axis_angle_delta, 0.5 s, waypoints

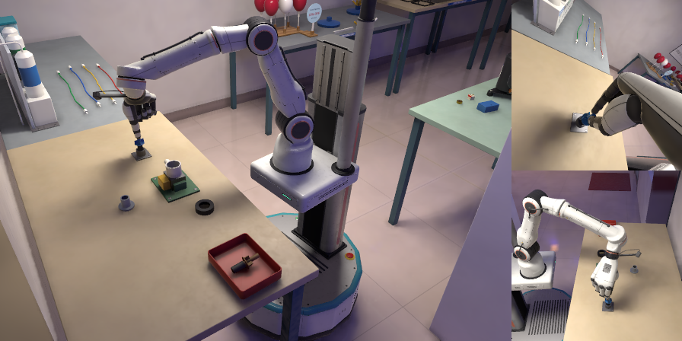R 514 -345 104, 0 0 -100, -47 -89 0, 0, tips 21 51 177, 23 80 179, 9 62 95, -14 58 84, -30 57 76. Base. Camera 1058 938 866, -54 -62 -57, -76 65 1

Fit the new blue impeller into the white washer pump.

position: 0.0 6.4 5.1; rotation: 0.06 -0.04 1.00 6.6; thumb: 0.2 1.9 -0.7; index: 0.3 -2.0 -0.7; middle: 0.0 0.1 -0.5; ring: -0.1 0.2 -0.4; little: 0.0 0.1 -0.3
base: 0.0 0.0 0.0
